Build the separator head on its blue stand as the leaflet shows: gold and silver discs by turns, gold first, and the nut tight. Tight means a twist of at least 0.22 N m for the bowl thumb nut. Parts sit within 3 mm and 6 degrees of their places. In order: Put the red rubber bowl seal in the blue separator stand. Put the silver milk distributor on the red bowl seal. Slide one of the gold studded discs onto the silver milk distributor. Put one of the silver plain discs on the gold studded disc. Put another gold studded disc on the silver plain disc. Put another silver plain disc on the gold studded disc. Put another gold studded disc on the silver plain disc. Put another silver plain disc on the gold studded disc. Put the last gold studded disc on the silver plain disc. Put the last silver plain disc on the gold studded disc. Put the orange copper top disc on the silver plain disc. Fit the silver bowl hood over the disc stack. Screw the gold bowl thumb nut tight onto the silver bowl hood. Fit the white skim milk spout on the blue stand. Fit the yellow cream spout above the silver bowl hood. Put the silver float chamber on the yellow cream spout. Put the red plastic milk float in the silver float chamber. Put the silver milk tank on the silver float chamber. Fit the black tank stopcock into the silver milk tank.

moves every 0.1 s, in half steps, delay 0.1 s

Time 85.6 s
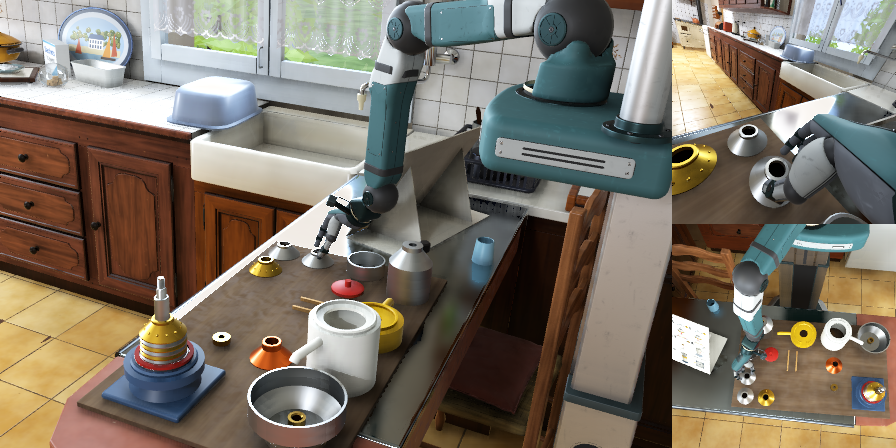C523 R500678629454588494488500599027t515518624i515576625m506543574e538546595

Rt500503500i500495500
Rt500503500i500495500
Rt500504500i500495500
Rt500499500i500499500
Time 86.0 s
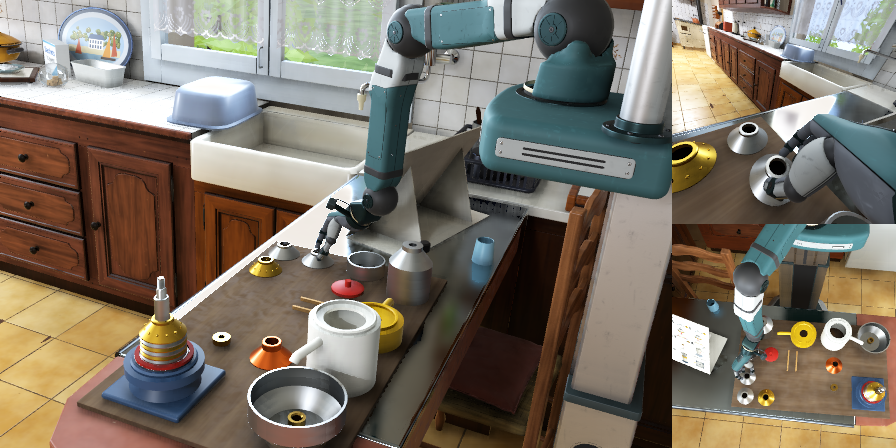C523 R500679629454588494488500599021t515521624i515570626m506543574e538547595

Rt500503500i500496499m500500499
Rt500505499i500494498m500500497
Rt501507499i501493499
Rm500500497
Rt500505499i500496499m500500497
Ri500496499m500500497
Rm500500497
R499492498m500501498
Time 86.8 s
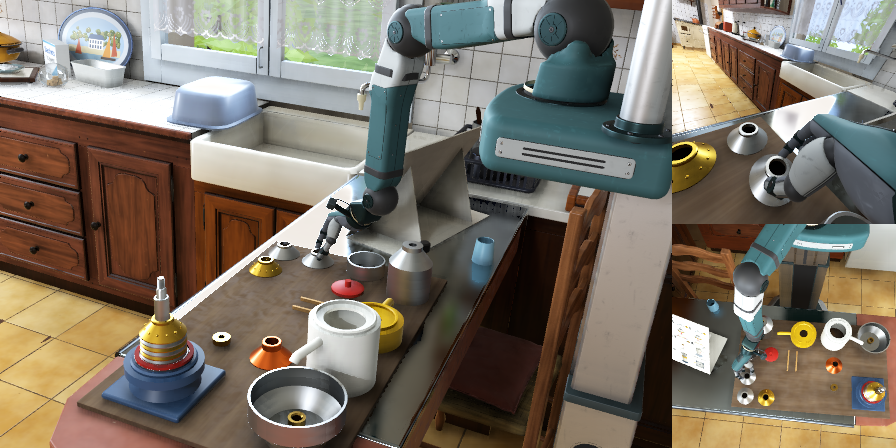C523 R500679629454588494488500599019t515522624i515568625m506543569e538547595

R498478494
R489460480500496500500
R479448461500490500500
R467440437500486500500
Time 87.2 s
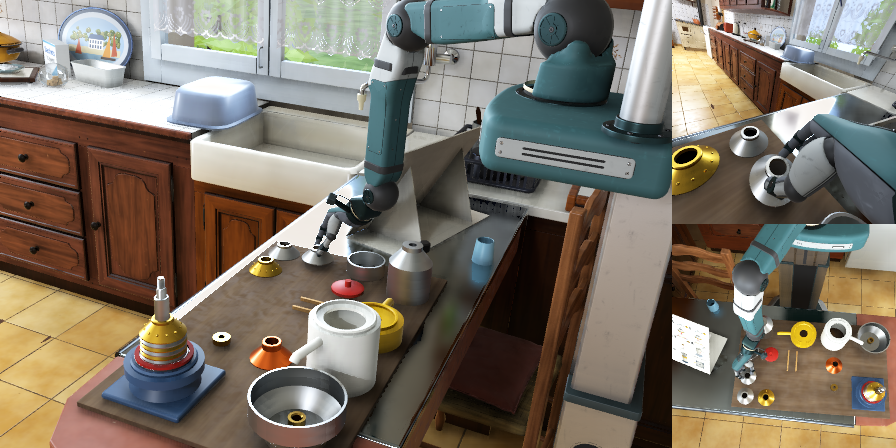C523 R499674627453588494487500599020t515522624i515568625m506544567e537542595

R459440421500482500500t501505499i501495499m500500499
R454442410500480500500t501507499i501494499
R450446407500478500500t501508499i501493499m500500498
R448448406498478501500t501509499i501491498m500500497
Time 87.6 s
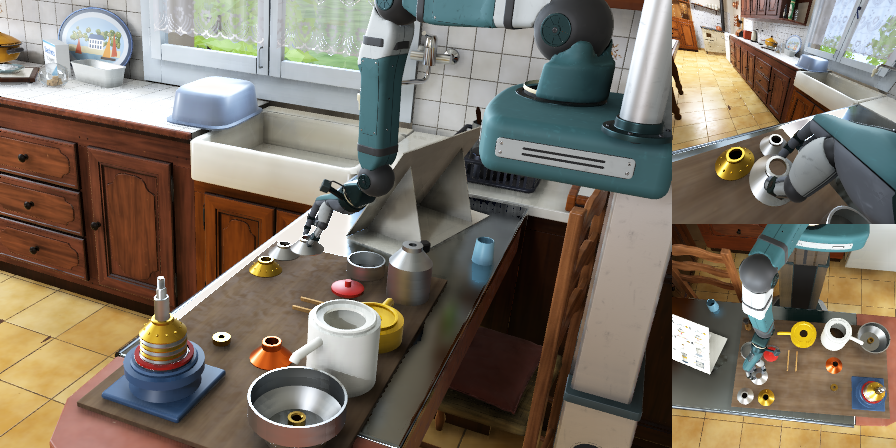C523 R492662613455588489475500597019t515522624i515568625m506544566e530530588

R447452404498476501500i501490498
R449454403500476500500t501509498m500501498
R449454403500476500500t501511498i501489497
R448452401498476501500
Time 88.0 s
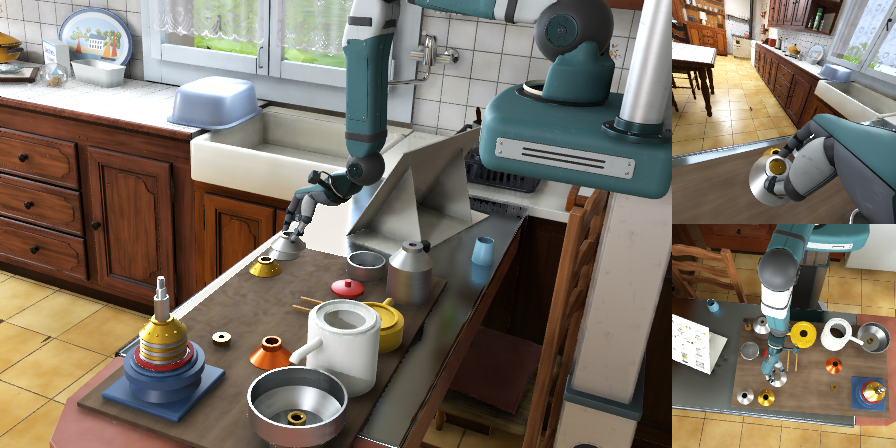C523 R482652594457588482460500592019t515522624i515568625m506545564e522519577

R448452401498476501500
R448454401500476500500
R449454403500476500500
R449452403500476500500
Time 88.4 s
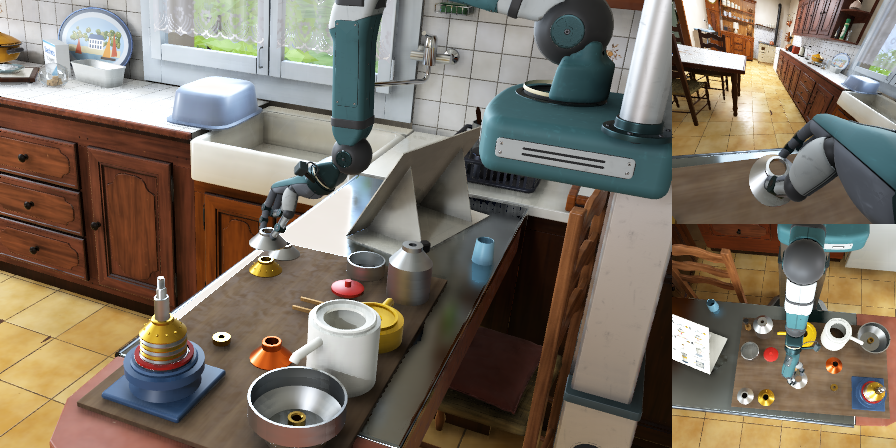C523 R471641572461588474443500582019t515523624i515568625m506545563e516508560

R448452401500476500500
R450454401500476500500
R450456401498478501500
R448458401498478501500
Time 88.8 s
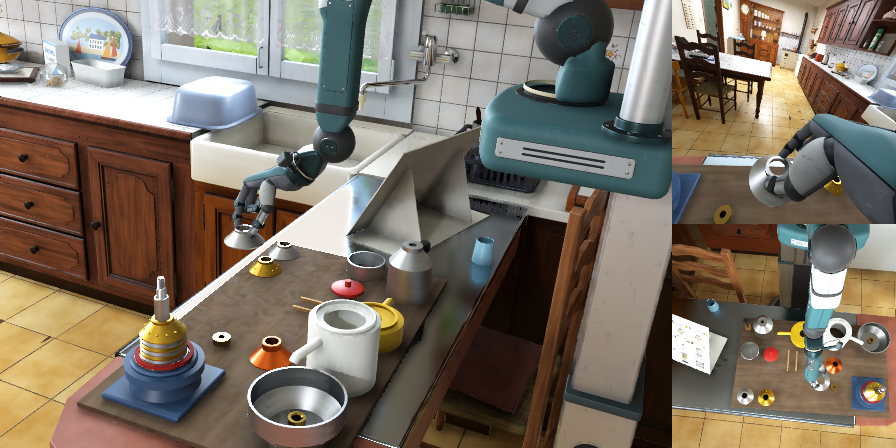C523 R463633555466589468431500573019t515523624i515568625m506545563e515501550

R448460399500478500500
R450464399500478500500
R449470397500478500500
R448478395500478500500
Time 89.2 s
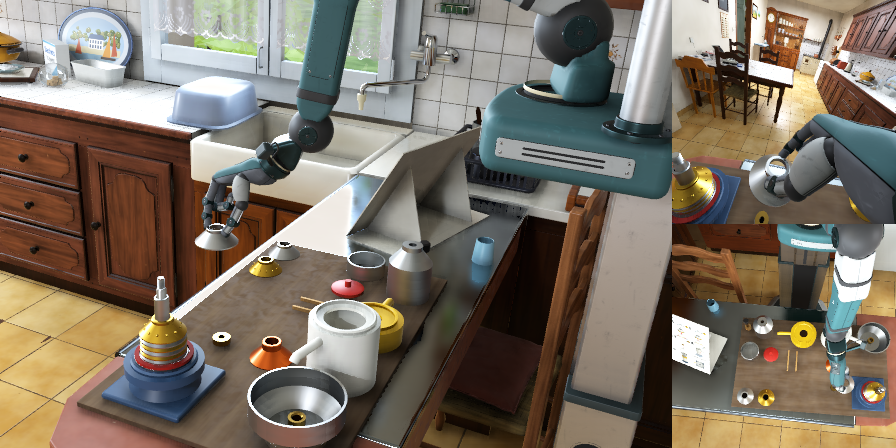C523 R453625536471588463421500561019t515523624i515568625m506545563e515495537

R448486395500480500500
R449496397498482501500
R452506404498482501500
R462510424500486500500
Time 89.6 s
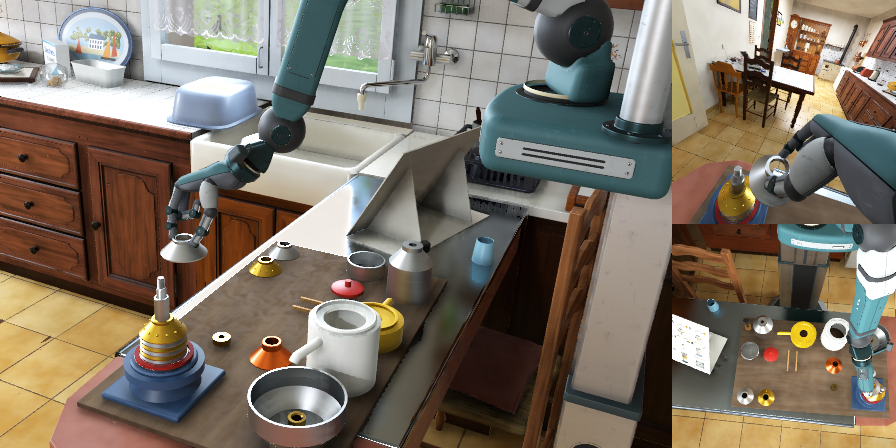C523 R442622515477588459413500549019t515523624i515568625m506545563e515496526

R476512447500490500500
R489506472
Rt500508499i501493499
Rt500505499i501496499
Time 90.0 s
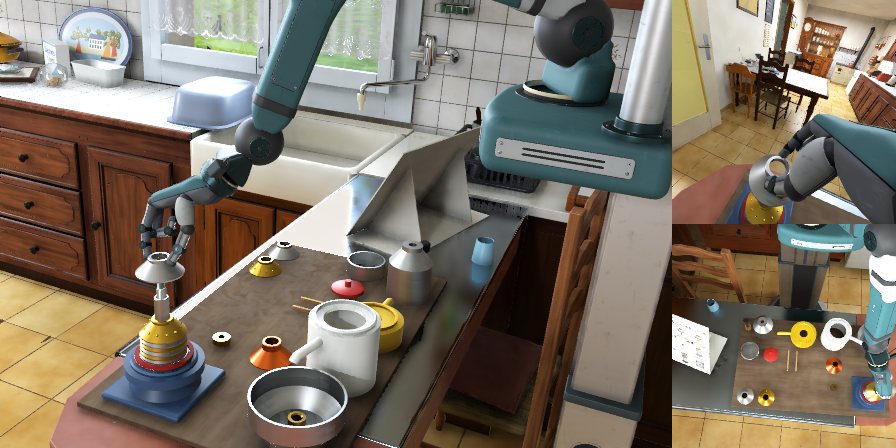C523 R437624503480589458410500543019t515523624i515568625m506545563e513500520

Rm500499502
R500502500i501495499m500499503
R500514500
R502530499
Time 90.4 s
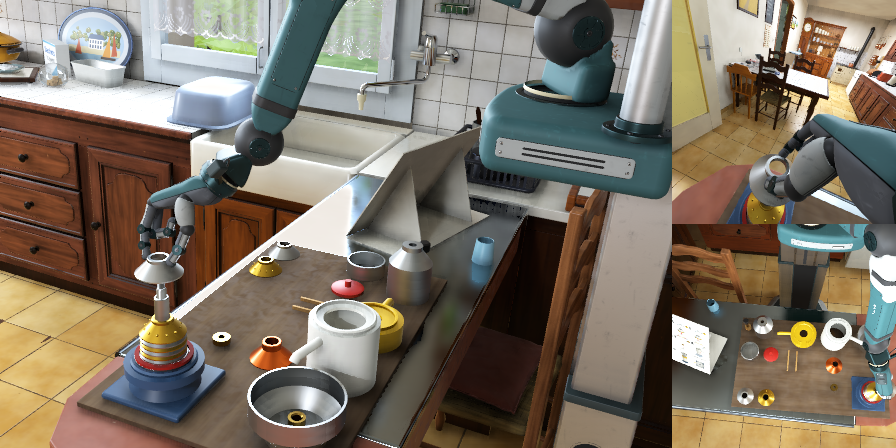C523 R437625503480588458410500543019t515522624i515569625m506544565e513501520

R503550501
R503564501
R501570502
R500568500
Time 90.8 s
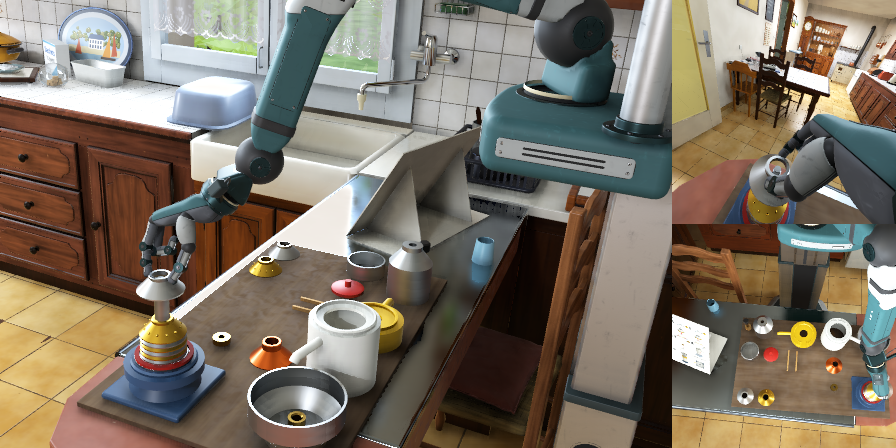C523 R437633503480588458410500543019t515522624i515569625m506544566e510508520

R501562502
R501550502m500500501
R501536502
R501524502
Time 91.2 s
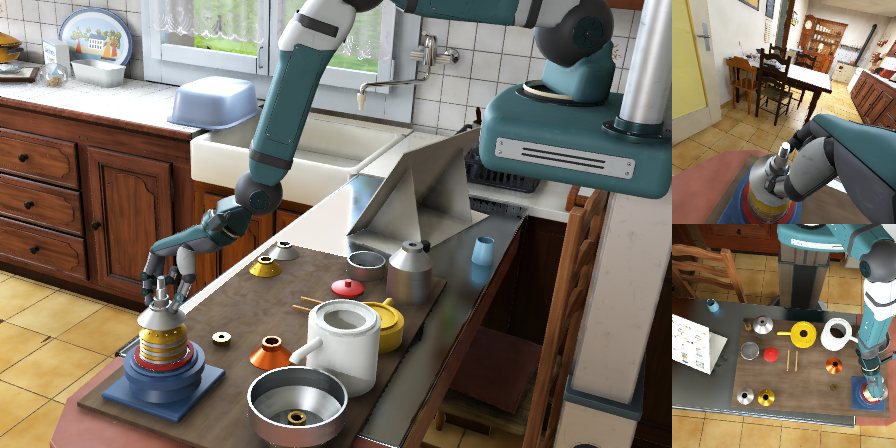C523 R437646503480588458410500543019t515522624i515569625m506544566e508520519

R501512502
hold
hold
Rt500504499i500496499
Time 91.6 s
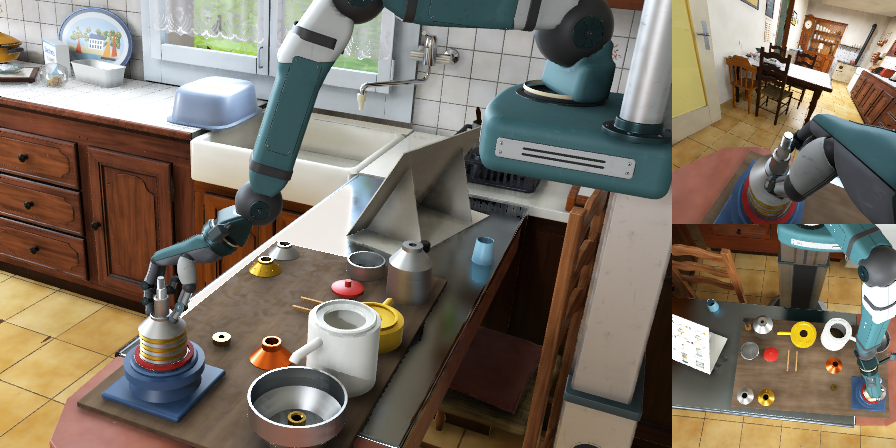C523 R437649503480588458410500543019t515522624i515569625m506544567e507523519

Rt500501500i500499500
Rt500499500i500501500
Rt500497500i500503500
Rt500495500i500505500
Rt500494500i500507500m500499503
Rt500497500m500499505
Ri500503500m500500506
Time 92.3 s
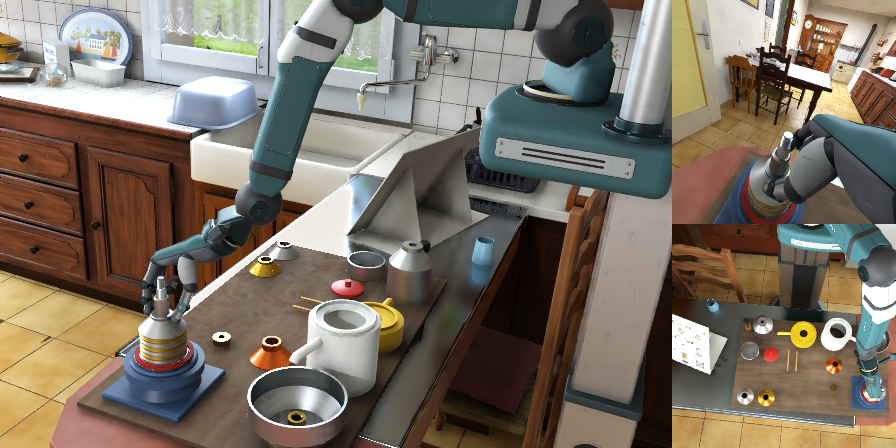C523 R437649503480588458410500543027t515517624i515575625m506544568e507523519

Rm500500504
Rm500500503
hold
hold
R500484500t501495500i500505500
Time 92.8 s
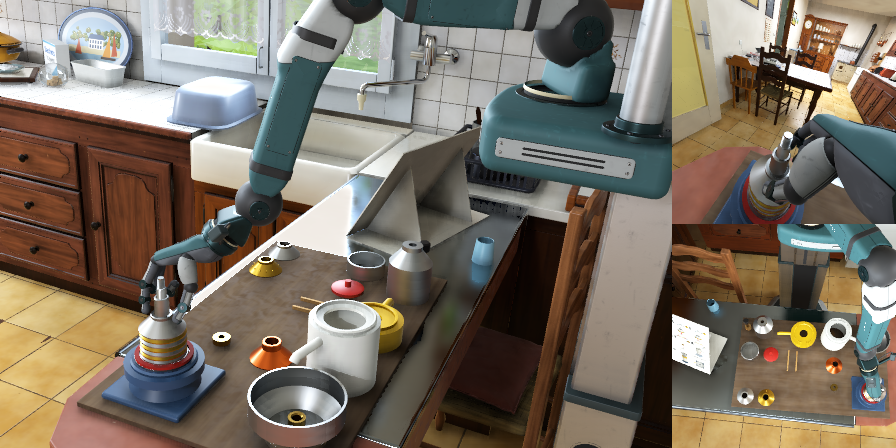C523 R437649503480588458410500543028t515516624i515577625m506543574e507523519

R500462500
R500434500
R501414502
R503412508500502500500
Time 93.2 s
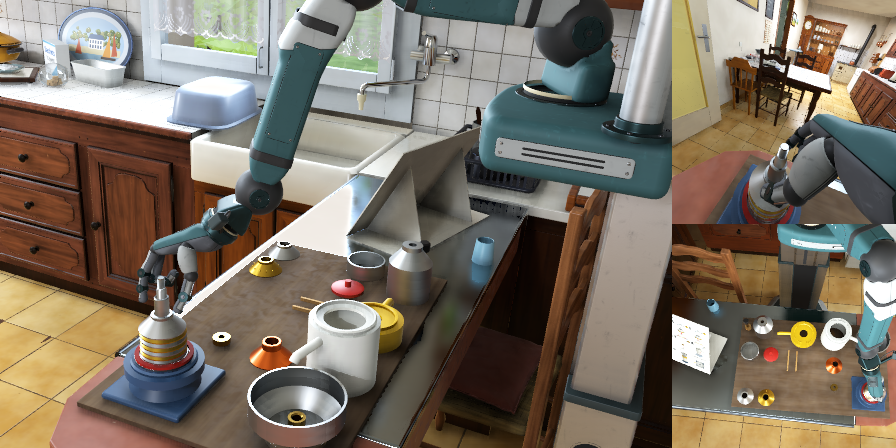C523 R437642503480588458410500543035t515512624i515581625m506543574e508516520

R506424519500504500500
R515452546500508500500
R522478573500512500500
R528504592499518498500
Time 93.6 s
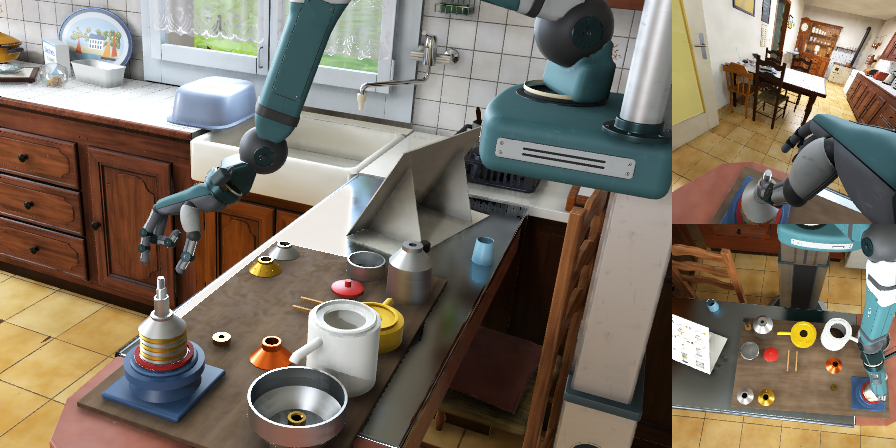C523 R438627507478588458411500545036t515512624i515582625m506543574e512502522

R531520599499518498500
R531532601500520500500
R529536600500520500500
R531540599500520500500
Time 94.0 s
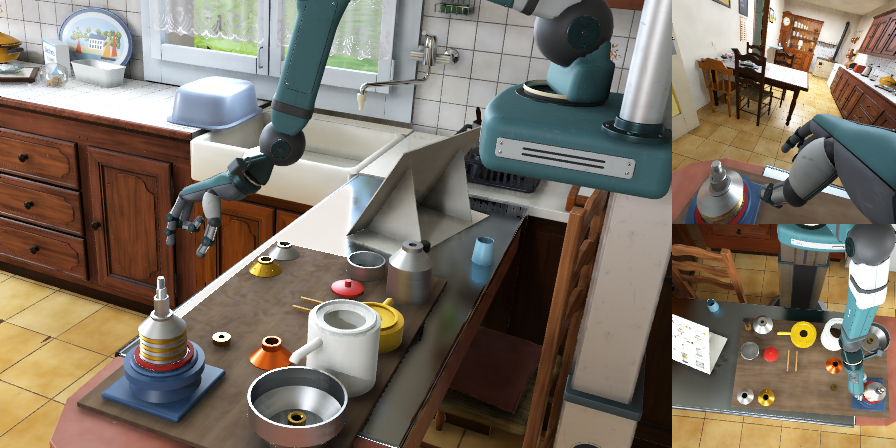C523 R444630527473588461417500556036t515512624i515582625m506543574e512502532

R529540602502520499500
R531542601502520499500
R529542600500520500500
R531544599500520500500
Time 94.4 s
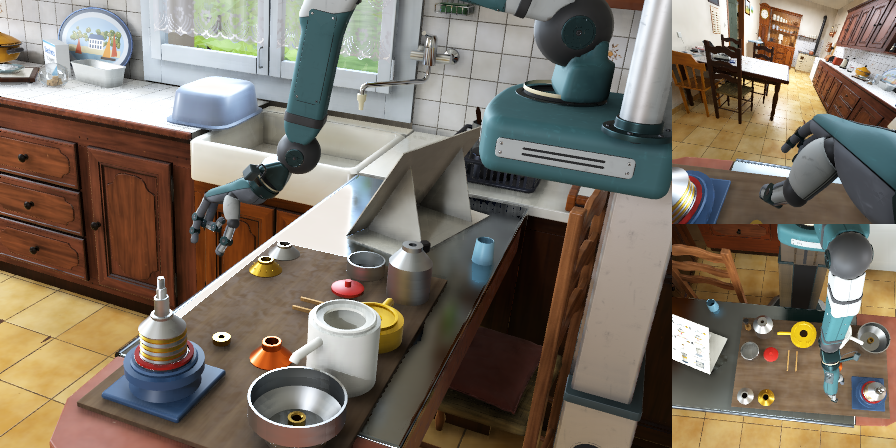C523 R450638546469588465426500567036t515512624i515582625m506543574e511508544

R531544601500520500500
R531542601500520500500
R531542601500522500500
R531542599500520500500
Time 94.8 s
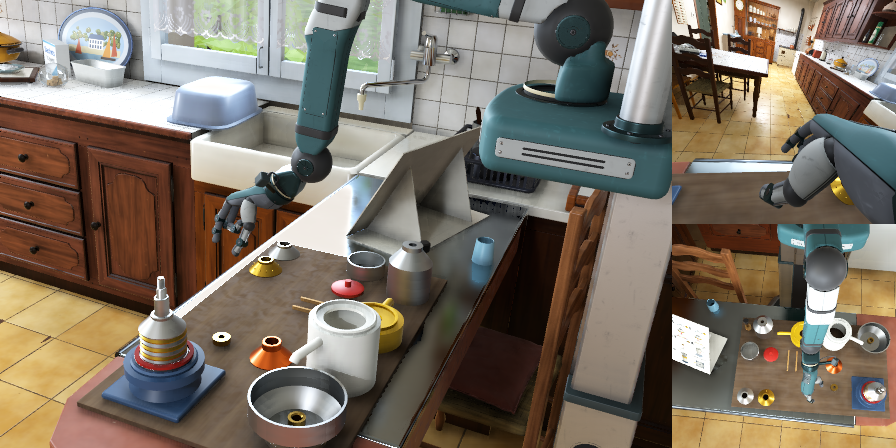C523 R456647566464588470437501577036t515512624i515582625m506543574e512516556

R533544599502520499500
R531546599503520501500
R531546599501520502500
R530548597500520500500
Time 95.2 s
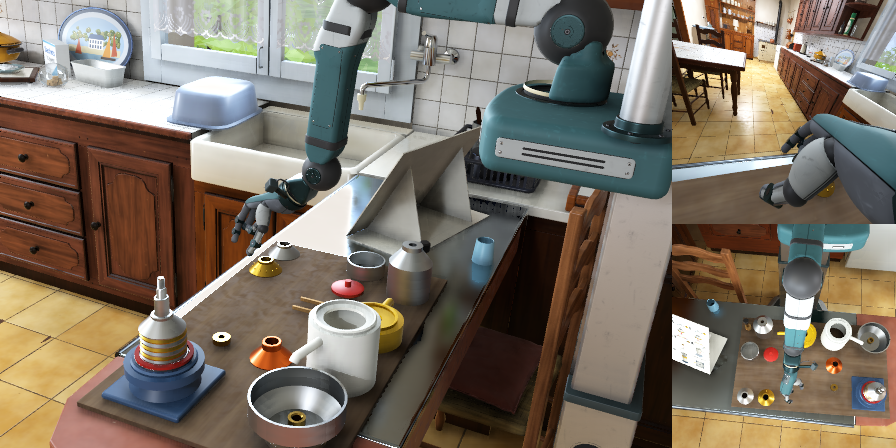C523 R462658588459588476450500586036t515512624i515582625m506543574e517528570

R532548597500520500500
R531548593500518500500
R528544585502516499500
R523536568502512499500
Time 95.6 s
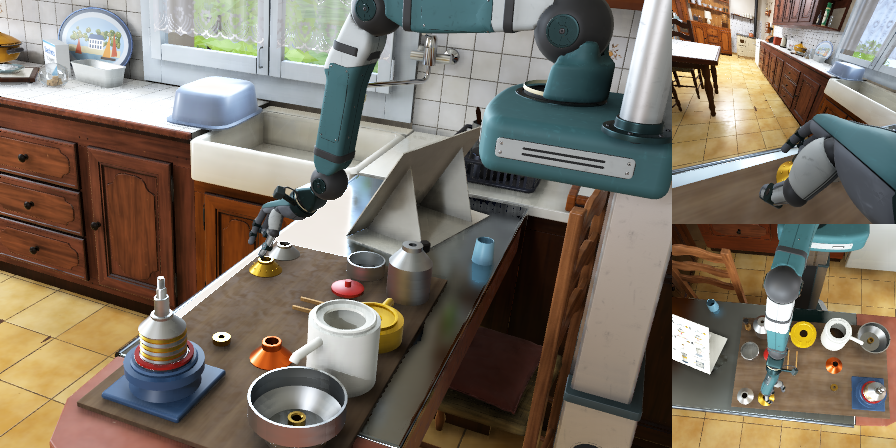C523 R467666605457588481461501592036t515512624i515582625m506543574e521536578

R518526549502508499500
R509512527
R506504511500502500500
hold
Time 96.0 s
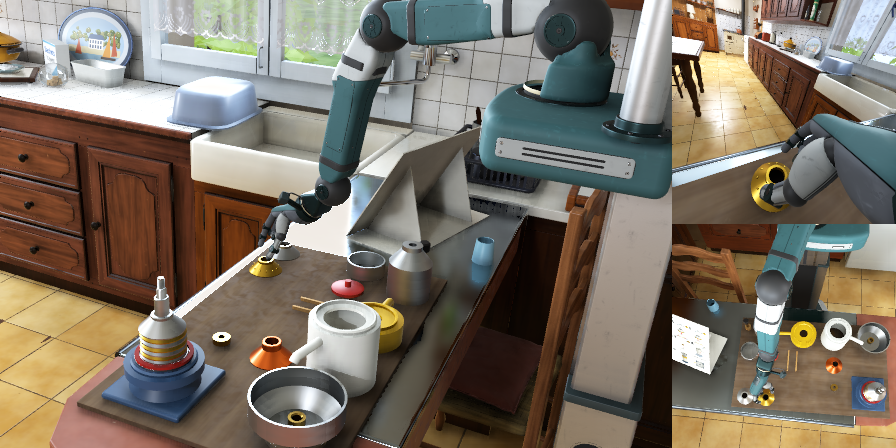C523 R470672615456588484466500594036t515512624i515582625m506543574e525543582

hold
R501512502t500507500i500495500
R503526501
R502534499i500495500
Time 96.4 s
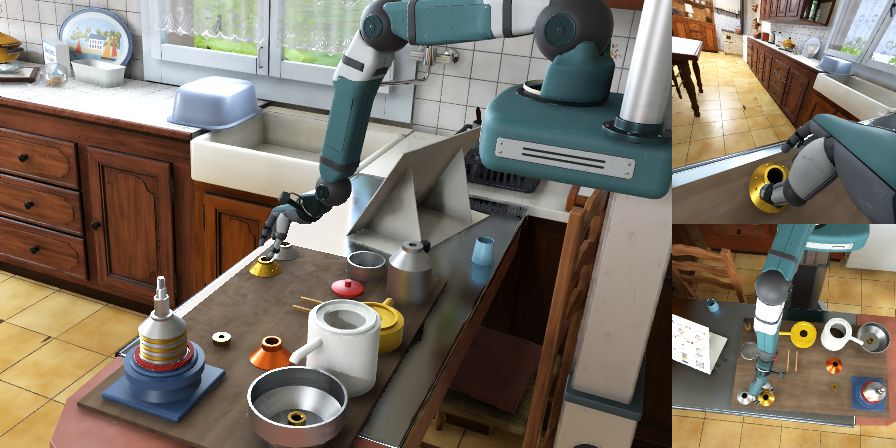C523 R470673615456588484467500594034t515512624i515581625m506543574e525543582

R500530500t500504500i500495500
R500518500t500503500i500495500
Rt500503500i500495500
Rt500503500i500495500
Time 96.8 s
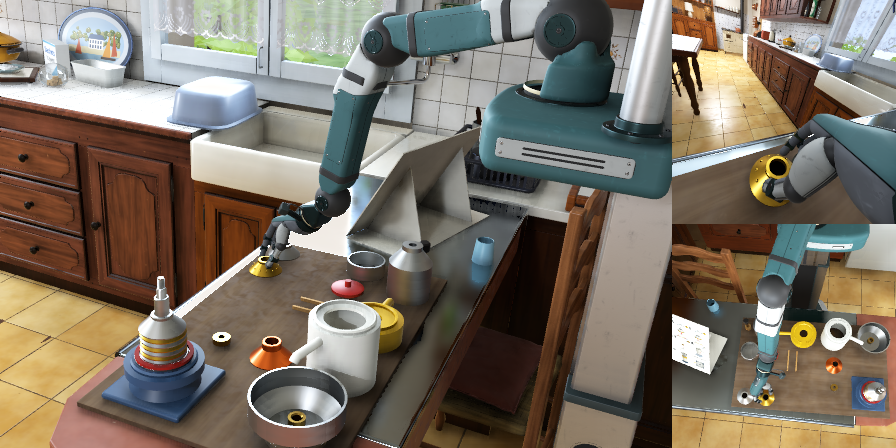C523 R470678615456588484467500594024t516519624i515574625m506543574e526549582

Rt500504500i500495500
Ri500495500
Rt500499500i500499500
Rt500503500i501496499m500500499
Rt500507499i501492498m500500497
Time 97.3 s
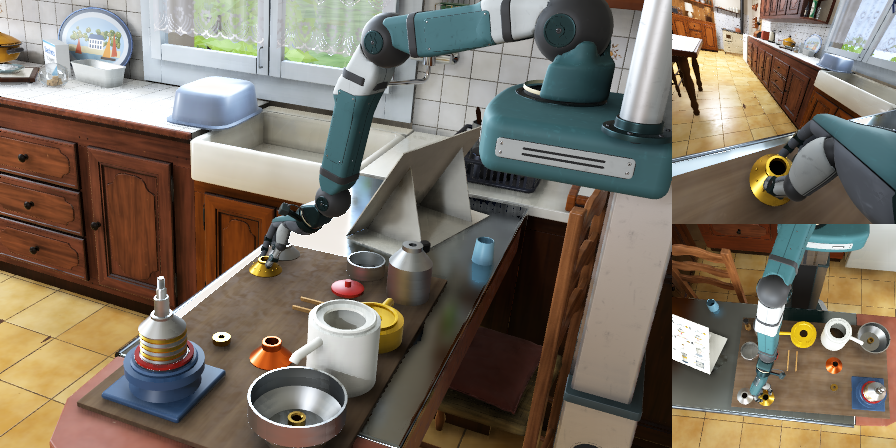C523 R470678615456588484467500594020t516521624i515570626m506543574e526549582

Rt500511498i501490497
Rm500500497
Rt501511498i501490498m500500497
Rm500500497
